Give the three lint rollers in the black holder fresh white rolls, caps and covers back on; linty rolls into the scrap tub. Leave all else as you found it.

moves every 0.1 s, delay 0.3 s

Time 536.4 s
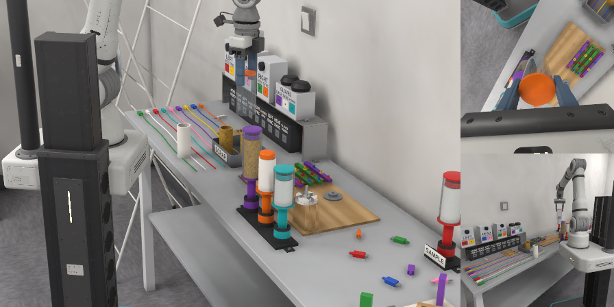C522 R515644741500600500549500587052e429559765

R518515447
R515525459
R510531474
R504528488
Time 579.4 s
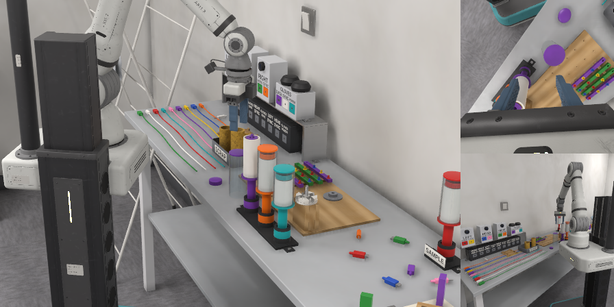C522 R508678747500600500538500593060e438561764

R481541539
R482543537
R483544534
R486545528
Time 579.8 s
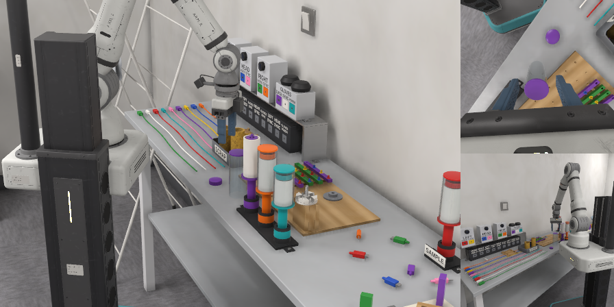C522 R500694764500600500538500593060e441562768

R489542521
R493533513
R497522506500500500500
R499510502
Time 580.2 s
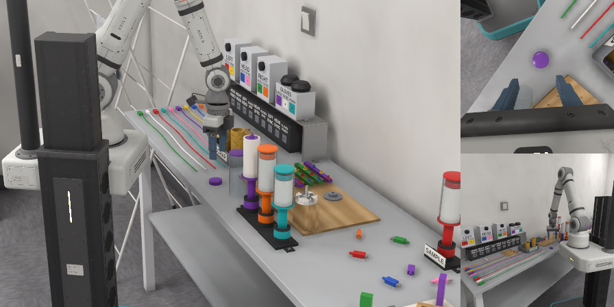C522 R494709776500600500538500593060e453567773

R500503500
hold
hold
hold
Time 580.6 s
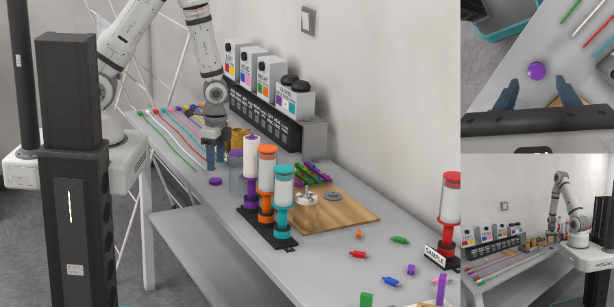C522 R492719779500600500538500593060e463573776

R500505500
R500512500
R500522500
R501528500
R500526500
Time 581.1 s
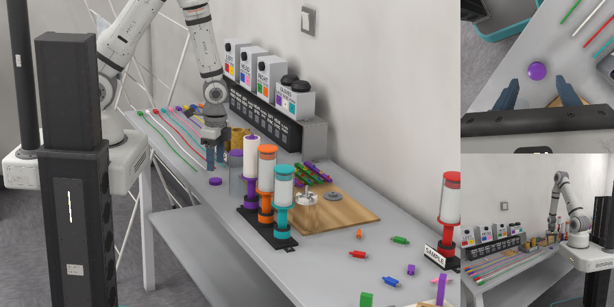C522 R492719779500600500537500593060e463573776

R500518500500500500467
R499509500
R500504500
hold
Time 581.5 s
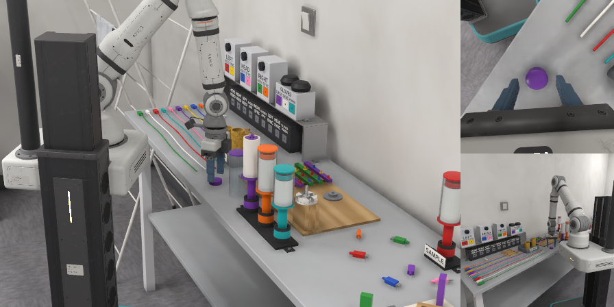C522 R493730779500600500537500593060e473580777

hold
hold
hold
hold
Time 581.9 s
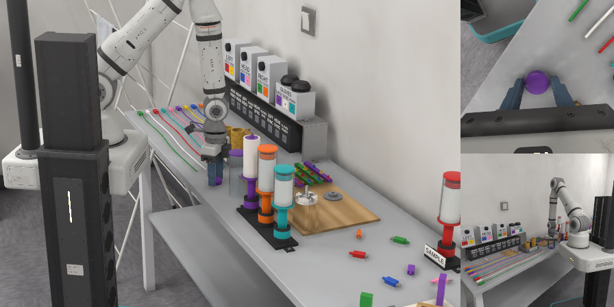C522 R493732779500600500537500593041e475582777

hold
R500495500
R500488500
R500478500
R500471500
R500474500
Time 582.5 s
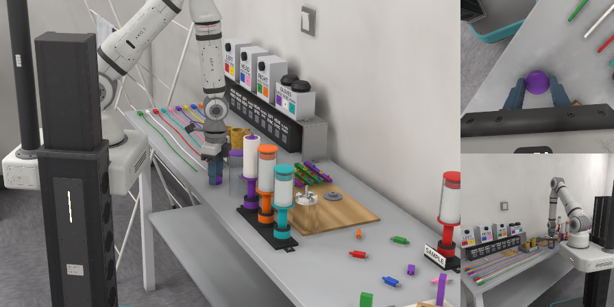C522 R493731779500600500537500593039e475582777

R499482500
R500491500
hold
hold
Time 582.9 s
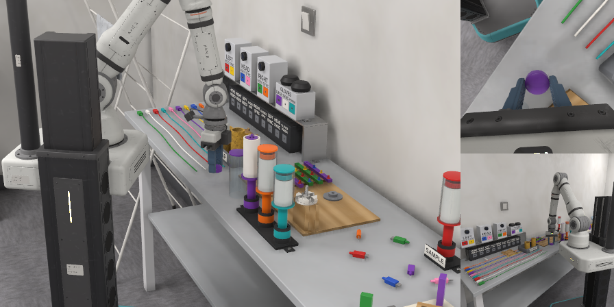C522 R492722779500600500537500593039e465575776

hold
R500494500
R501486499
R502473496
R505462492
